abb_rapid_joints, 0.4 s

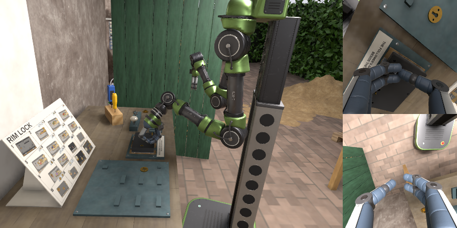R joints 37 0 138 -30 -107 -149, 325 -469 182, -1 0 -100, -8 100 0, 16, tips 0 -17 146, 12 16 147, -12 16 146. L joints -13 -15 126 -40 -83 -125, 415 234 56, 10 10 -99, 67 73 14, 0, tips 0 6 129, 12 -5 131, -12 -5 130. Torso joints 669. Base. Camera 65 1178 616, 23 -90 -37, -96 -27 6
T_ROB_R: MoveAbsJ [36.6,0.4,137.7,-30.4,-106.8,-148.6], vmax, fine, tool0;
T_ROB_R: g_MoveTo 15.6;
T_ROB_R: Set_thumb [0.0,-17.0,145.5];
T_ROB_R: Set_index [11.5,15.8,147.1];
T_ROB_R: Set_middle [-11.5,15.8,146.5];
T_ROB_L: MoveAbsJ [-12.9,-15.4,126.3,-40.5,-83.4,-124.9], vmax, fine, tool0;
T_ROB_L: g_MoveTo 0.0;
T_ROB_L: Set_thumb [0.0,5.8,128.7];
T_ROB_L: Set_index [11.5,-5.3,130.5];
T_ROB_L: Set_middle [-11.5,-5.3,129.9];
Set_torso [668.6];
Set_base [0.0,0.0,0.0];

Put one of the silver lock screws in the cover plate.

T_ROB_R: MoveAbsJ [36.6,0.4,137.6,-30.4,-106.8,-148.5], vmax, fine, tool0;
T_ROB_R: g_MoveTo 15.5;
T_ROB_R: Set_thumb [0.0,-16.9,145.5];
T_ROB_R: Set_index [11.5,15.7,147.1];
T_ROB_R: Set_middle [-11.5,15.0,146.4];
T_ROB_L: MoveAbsJ [-11.8,-16.9,126.5,-40.4,-82.0,-125.2], vmax, fine, tool0;
T_ROB_L: Set_thumb [0.0,5.9,128.6];
T_ROB_L: Set_index [11.5,-5.4,130.4];
T_ROB_L: Set_middle [-11.5,-5.6,129.9];
Set_base [-0.1,0.0,0.0];
